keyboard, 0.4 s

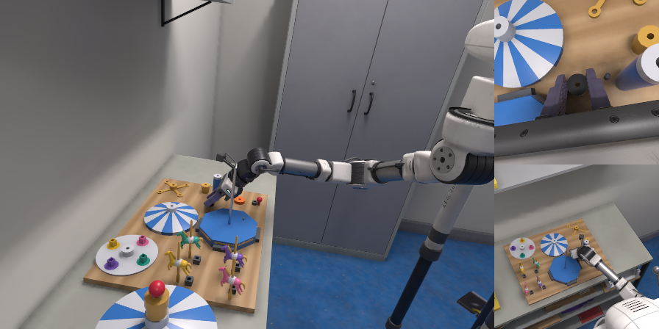R -60 558 888, -63 77 10, 14 -1 99, 28. Base. Camera 611, 5 42 91, 99 -12 0

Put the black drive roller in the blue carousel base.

> d53 r29 s28 q1 x6
